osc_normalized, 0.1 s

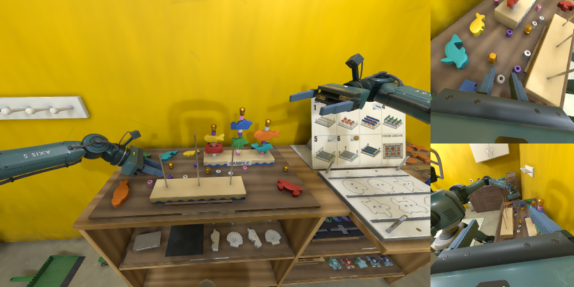R 504 -282 299, -13 98 -16, 99 14 1, 110. L 546 188 43, 25 -69 -67, -94 -34 0, 32. Base. Camera 119 -5 409, 86 -4 -52, -5 -100 0

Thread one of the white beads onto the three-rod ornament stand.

[0.000, 0.000, 0.000, 0.000, 0.000, 0.000, -1.00, 0.002, -0.002, -0.022, 0.000, 0.000, 0.000, 0.42, 0.000, 0.000, 0.000]
